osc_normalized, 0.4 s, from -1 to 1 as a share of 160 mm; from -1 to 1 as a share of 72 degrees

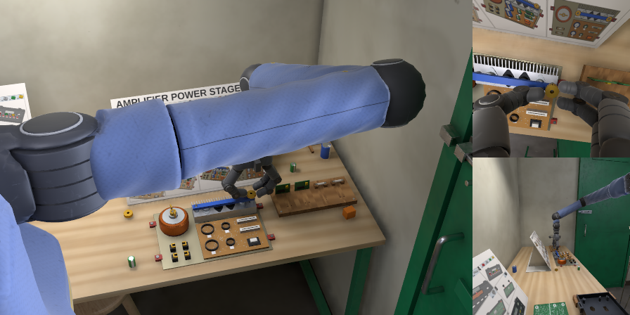R 507 -663 60, 0 1 -100, 5 -100 -1, 21, tips 0 -23 159, 15 21 160, -15 21 160. Base. Camera -591 -313 1180, 73 -21 -65, -27 -96 -1

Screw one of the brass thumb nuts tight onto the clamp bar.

[0.000, 0.000, 0.000, 0.001, 0.001, -0.098, 0.88, 0.000, 0.039, 0.000, 0.000, -0.034, 0.000, 0.000, -0.029, 0.006, 0.000, 0.000, 0.000]
